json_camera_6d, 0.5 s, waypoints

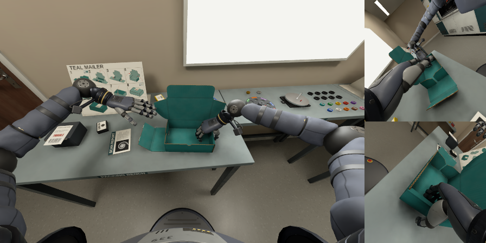R 135 93 646, 7 66 74, -100 7 3, 61, tips 15 8 124, 21 84 125, 4 85 125, -12 86 121, -27 88 109. L -205 -4 548, 34 66 67, -94 16 31, 37, tips 72 -88 85, 25 -135 106, 4 -145 112, -17 -142 100, -39 -123 86. Base. Head 0 48. Camera 1411, 0 -67 -74
{"right": {"position": [0.135, 0.093, 0.646], "rotation": [0.029, 0.745, -0.667, -0.997, 0.068, 0.033], "gripper": 0.061, "thumb": [0.015, 0.008, 0.124], "index": [0.021, 0.084, 0.125], "middle": [0.004, 0.085, 0.125], "ring": [-0.012, 0.086, 0.121], "little": [-0.027, 0.088, 0.109]}, "left": {"position": [-0.205, -0.004, 0.548], "rotation": [-0.097, 0.733, -0.673, -0.936, 0.163, 0.312], "gripper": 0.037, "thumb": [0.072, -0.088, 0.085], "index": [0.025, -0.135, 0.106], "middle": [0.004, -0.145, 0.112], "ring": [-0.017, -0.142, 0.100], "little": [-0.039, -0.123, 0.086]}, "base": [0.000, 0.000, 0.000], "head": [-0.002, 0.836]}

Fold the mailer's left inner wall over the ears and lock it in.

{"right": {"position": [0.138, 0.102, 0.656], "rotation": [0.028, 0.739, -0.673, -0.994, 0.091, 0.058], "gripper": 0.068, "thumb": [0.015, 0.008, 0.124], "index": [0.020, 0.095, 0.125], "middle": [0.004, 0.088, 0.127], "ring": [-0.012, 0.086, 0.121], "little": [-0.027, 0.088, 0.109]}, "left": {"position": [-0.205, -0.005, 0.551], "rotation": [-0.097, 0.731, -0.675, -0.936, 0.164, 0.312], "gripper": 0.096, "thumb": [0.018, 0.012, 0.123], "index": [0.021, -0.106, 0.124], "middle": [0.004, -0.107, 0.126], "ring": [-0.013, -0.107, 0.121], "little": [-0.028, -0.106, 0.102]}, "base": [0.000, 0.000, 0.000], "head": [-0.001, 0.835]}
